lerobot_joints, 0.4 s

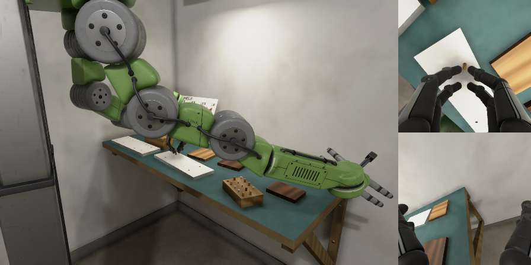R joints 26 25 34 15 93 -55 39, 767 -335 144, 87 37 -32, 20 -87 -45, 126, tips 18 -101 127, 18 102 129, -18 102 129, -18 -102 129. L joints 27 -4 48 57 136 125 -91, 472 395 52, 0 0 -100, 94 -35 0, 10, tips 18 13 147, 18 -13 147, -18 -13 147, -18 13 147. Torso joints 723. Base. Camera -33 -742 503, 47 84 -28, 87 -49 0
{"right_j1.pos": 26.3, "right_j2.pos": 25.3, "right_j3.pos": 34.0, "right_j4.pos": 15.3, "right_j5.pos": 93.3, "right_j6.pos": -54.8, "right_j7.pos": 38.9, "right_grip.pos": 100, "right_thumb_x.pos": 18.4, "right_thumb_y.pos": -101.0, "right_thumb_z.pos": 127.0, "right_index_x.pos": 18.4, "right_index_y.pos": 102.3, "right_index_z.pos": 128.8, "right_middle_x.pos": -18.4, "right_middle_y.pos": 102.3, "right_middle_z.pos": 128.8, "right_ring_x.pos": -18.4, "right_ring_y.pos": -102.3, "right_ring_z.pos": 128.8, "left_j1.pos": 26.7, "left_j2.pos": -4.1, "left_j3.pos": 47.8, "left_j4.pos": 56.6, "left_j5.pos": 136.1, "left_j6.pos": 124.8, "left_j7.pos": -91.1, "left_grip.pos": 8, "left_thumb_x.pos": 18.5, "left_thumb_y.pos": 12.6, "left_thumb_z.pos": 147.0, "left_index_x.pos": 18.4, "left_index_y.pos": -13.3, "left_index_z.pos": 146.8, "left_middle_x.pos": -18.4, "left_middle_y.pos": -13.1, "left_middle_z.pos": 146.8, "left_ring_x.pos": -18.4, "left_ring_y.pos": 12.9, "left_ring_z.pos": 146.9, "t1.pos": 723.2, "forward.pos": 0.0, "left.pos": 0.0, "turn_left.pos": 0.0}

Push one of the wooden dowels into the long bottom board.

{"right_j1.pos": 26.3, "right_j2.pos": 25.3, "right_j3.pos": 34.0, "right_j4.pos": 15.3, "right_j5.pos": 93.3, "right_j6.pos": -54.8, "right_j7.pos": 38.9, "right_grip.pos": 100, "right_thumb_x.pos": 18.4, "right_thumb_y.pos": -101.3, "right_thumb_z.pos": 126.7, "right_index_x.pos": 18.4, "right_index_y.pos": 102.5, "right_index_z.pos": 128.6, "right_middle_x.pos": -18.4, "right_middle_y.pos": 102.5, "right_middle_z.pos": 128.6, "right_ring_x.pos": -18.4, "right_ring_y.pos": -102.5, "right_ring_z.pos": 128.6, "left_j1.pos": 26.8, "left_j2.pos": -4.3, "left_j3.pos": 48.9, "left_j4.pos": 56.6, "left_j5.pos": 135.1, "left_j6.pos": 126.2, "left_j7.pos": -92.0, "left_grip.pos": 0, "left_thumb_x.pos": 18.5, "left_thumb_y.pos": 4.9, "left_thumb_z.pos": 147.0, "left_index_x.pos": 18.4, "left_index_y.pos": -5.1, "left_index_z.pos": 146.8, "left_middle_x.pos": -18.4, "left_middle_y.pos": -4.5, "left_middle_z.pos": 147.0, "left_ring_x.pos": -18.4, "left_ring_y.pos": 3.9, "left_ring_z.pos": 147.0, "t1.pos": 723.2, "forward.pos": 0.0, "left.pos": -0.2, "turn_left.pos": 0.0}
